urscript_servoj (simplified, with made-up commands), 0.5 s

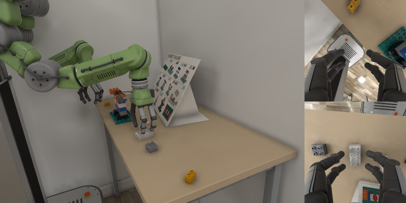R joints 15 -27 54 74 134 128 25, 409 -283 45, -1 0 -100, -9 100 0, 50, tips 18 -33 147, 18 33 146, -18 33 146, -18 -33 147. L joints -30 -41 36 115 124 143 -70, 264 92 76, 0 0 -100, 72 -70 0, 51, tips 18 33 147, 18 -33 147, -18 -33 147, -18 32 146. Torso joints 726. Base. Camera 199 -948 363, 34 89 -31, 92 -38 -8
right: servoj([0.2534, -0.4657, 0.9484, 1.2960, 2.3447, 2.2331, 0.4278])
right: rq_move(155)
right: set_thumb([0.018, -0.033, 0.147])
right: set_index([0.018, 0.033, 0.146])
right: set_middle([-0.018, 0.033, 0.146])
right: set_ring([-0.018, -0.033, 0.147])
left: servoj([-0.5188, -0.7125, 0.6306, 2.0108, 2.1669, 2.4911, -1.2282])
left: rq_move(152)
left: set_thumb([0.018, 0.033, 0.147])
left: set_index([0.018, -0.033, 0.147])
left: set_middle([-0.018, -0.033, 0.147])
left: set_ring([-0.018, 0.032, 0.146])
set_torso([0.726])
set_base([0.000, 0.000, 0.0000])

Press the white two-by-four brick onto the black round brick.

right: servoj([0.2505, -0.4428, 0.8834, 1.2929, 2.3915, 2.1552, 0.4792])
right: rq_move(175)
right: set_thumb([0.018, -0.028, 0.147])
right: set_index([0.018, 0.028, 0.146])
right: set_middle([-0.018, 0.028, 0.146])
right: set_ring([-0.018, -0.028, 0.147])
left: servoj([-0.4620, -0.6931, 0.6334, 1.9922, 2.1462, 2.5076, -1.1867])
left: set_thumb([0.018, 0.034, 0.147])
left: set_ring([-0.018, 0.033, 0.146])
set_base([0.000, 0.000, 0.0002])
